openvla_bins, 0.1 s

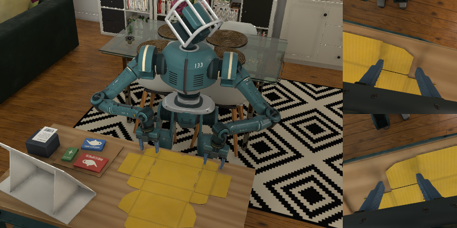R -109 175 1866, 5 83 56, 95 14 -29, 70. L 201 239 1784, -8 80 60, 94 25 -21, 70. Base. Camera 1252, 1 -82 -58

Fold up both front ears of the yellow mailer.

128 132 131 128 128 128 162 127 132 131 128 128 128 162 128 128 128
